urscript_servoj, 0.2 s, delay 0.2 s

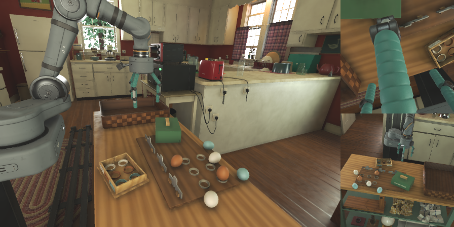R joints -58 58 14 99 -22 80 -45, 474 135 208, 0 1 -100, 37 -93 -1, 127. Torso joints 656. Base. Camera 277 -580 434, 40 85 -35, 91 -42 4
servoj([-1.0121, 1.0157, 0.2377, 1.7230, -0.3880, 1.3974, -0.7853])
rq_move(2)
set_torso([0.656])
set_base([0.000, 0.000, 0.0000])

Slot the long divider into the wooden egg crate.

servoj([-1.0178, 1.0456, 0.2685, 1.7783, -0.3556, 1.2859, -0.7838])
rq_move(76)
